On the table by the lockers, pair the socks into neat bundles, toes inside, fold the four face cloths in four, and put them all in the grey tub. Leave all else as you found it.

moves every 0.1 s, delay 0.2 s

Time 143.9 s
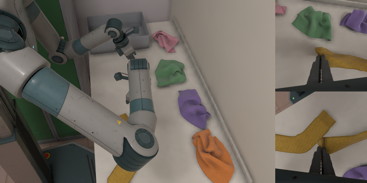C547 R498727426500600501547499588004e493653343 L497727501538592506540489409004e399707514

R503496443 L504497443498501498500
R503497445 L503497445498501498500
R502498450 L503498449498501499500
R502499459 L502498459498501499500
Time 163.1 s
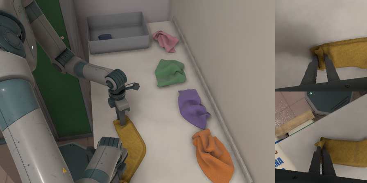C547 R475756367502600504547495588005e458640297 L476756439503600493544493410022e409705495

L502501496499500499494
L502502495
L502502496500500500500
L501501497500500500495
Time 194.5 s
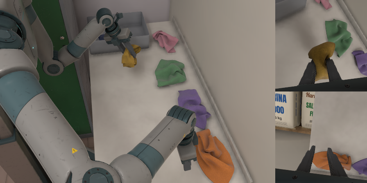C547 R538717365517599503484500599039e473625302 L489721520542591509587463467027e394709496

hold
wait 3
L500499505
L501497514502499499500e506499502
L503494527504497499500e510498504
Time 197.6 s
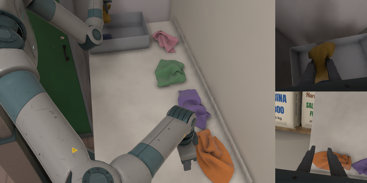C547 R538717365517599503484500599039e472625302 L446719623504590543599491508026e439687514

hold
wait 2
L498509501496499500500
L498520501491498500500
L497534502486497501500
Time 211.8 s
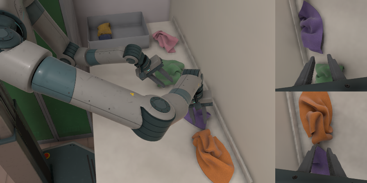C547 R564737424526597497404526513036e505641359 L534734483563577508424564491039e413703504

R502498503500493501497 L503502499500502497503
R504499505500487503500 L506505498500504495500
R505500507500483504500 L508506498500506494500
R505501508500481504500 L509508498500506493500
R505501509500480504500 L510508497500506492500
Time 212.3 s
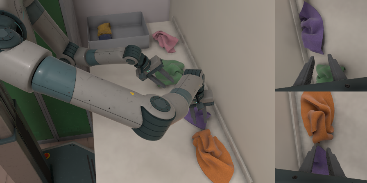C547 R565737425524597498403524506033e505640359 L536735482566575507425566492042e412703505

R505501508499479504500 L510508497500506492500
R505502507499479504500 L509508497501506493500
R504502508499479504500 L509508498501506494500
R504503507499479504497 L509508498500505494503
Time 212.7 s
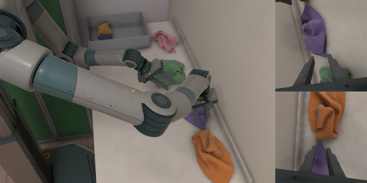C547 R567738427519598503403519484033e506640362 L539738481572569502431572497042e411704508

R504503507498479504500 L509507499500504494500
R503504507498479504500 L508508499500504495500
R502505506498479503500 L507508499500504495500
R502506506498479503500e502502525 L507508499500503496500
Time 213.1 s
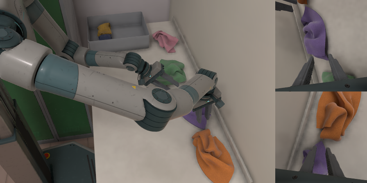C547 R569739430513599506409514461030e507641367 L543741480576564498436576502045e411704510

R501507505497479503500 L507508499500503496500
R501507505497479503500 L507508500500502496500
R501508505497481502500 L506507501500502497500
R500508504497483502500 L505507501499502497500
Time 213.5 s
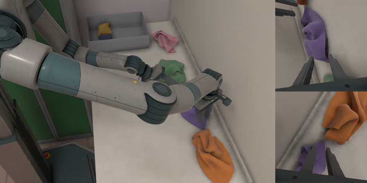C547 R570742431507600505421509440030e507641374 L545744480579561495439579504045e411703511

R499506503498487501500 L503505500
R499504502498490501500 L502503500
L501501500
hold
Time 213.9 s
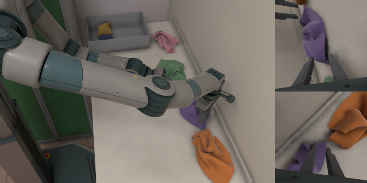C547 R571745433503600504434505425030e507643381 L548747480581558493442581505045e412703511

R499499500500499500500
hold
hold
hold
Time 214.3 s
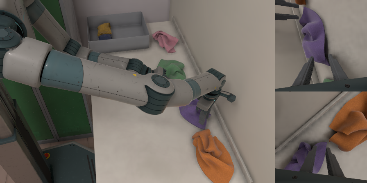C547 R571745433502600503438503421030e507644383 L548748480581558493442582505045e412703511

R498501501 L501498500
R498504501499500500500 L503498500
R498508501 L506498500
R499512501 L509499500
R499514501499500501500 L511499500
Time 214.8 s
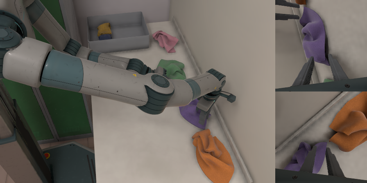C547 R571746433502600503438503421030e507644384 L549747479581558493443582505045e413703511

R498514501498500501500 L511499499
R498513501 L511498499
R498511501 L509498500
R498509500499500500500 L507498500
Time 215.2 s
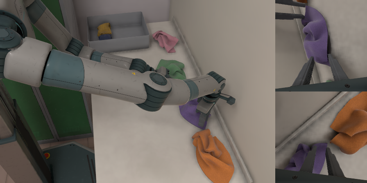C547 R571751433501600502438502421030e505647390 L552747479581558493443582505045e416701510

R498506500 L505499500
hold
R497500500
hold
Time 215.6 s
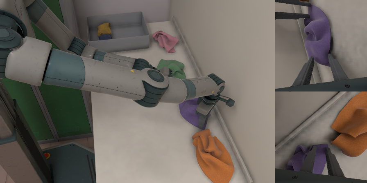C547 R572755433500600500438500421030e504650395 L555747479581558493442582505045e419700509

hold
hold
hold
hold
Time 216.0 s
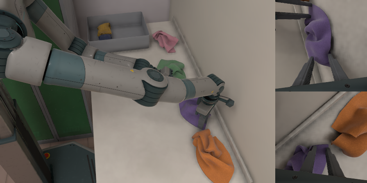C547 R571755434500600500438500421030e504650396 L556747479581558493442582505045e420700509

R497497499
hold
hold
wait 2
L497501501500500499484
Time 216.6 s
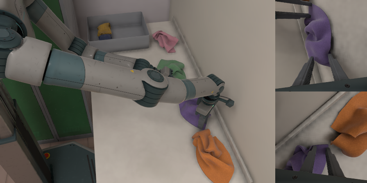C547 R571755433500600500438500421030e504650395 L556747479581558493442582505045e420700509

L496503501500500499469
L494506501
L494506501500500500493
L494506500500500500493
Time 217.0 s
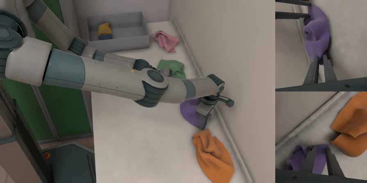C547 R571755433500600500438500421030e504650395 L555748479582557493443582505014e419700509

L494506500500500500495
hold
hold
hold
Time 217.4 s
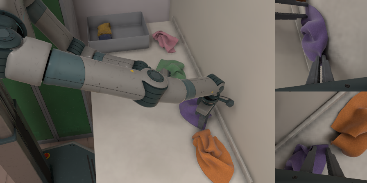C547 R571755433500600500438500421030e504650395 L554750479582557493443582505004e418701509

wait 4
R497500500
R497501500
R497502500
R497503499500500500495
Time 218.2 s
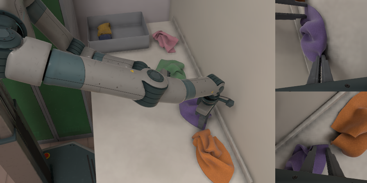C547 R571755433500600500438500421030e504650395 L553751479582557493443582505004e417701509

R496503498
R495502497500500500490
R494501495
R494501494500500500494
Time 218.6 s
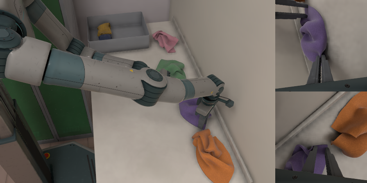C547 R571756433501600500438501421019e503650396 L553751479582557493443582505004e417701509

R494501494 L499499500
R494502494499500500495
R494502494
R494502495
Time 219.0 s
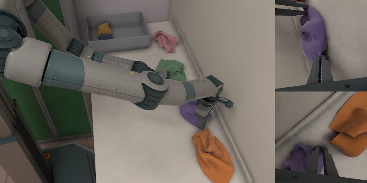C547 R570756432501600501439501421008e504650393 L553751479582557493443582505004e417701509

R495502496
R496502496500500501500
hold
hold
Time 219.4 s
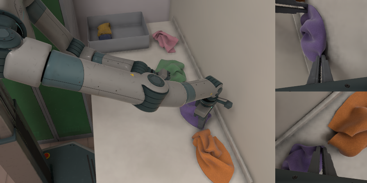C547 R570756432501600500439501421008e504650390 L553751479582557493443582505004e417701509

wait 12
R498499500500500500500
hold
hold
hold
R498498500
hold
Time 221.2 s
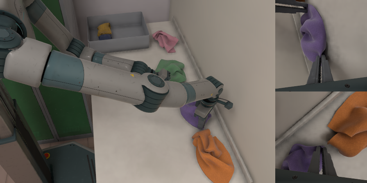C547 R570756431500600501439501421008e504650390 L553751479582557493443582505004e417701509

hold
hold
R498499500500500500505
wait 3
R498499500500500500494
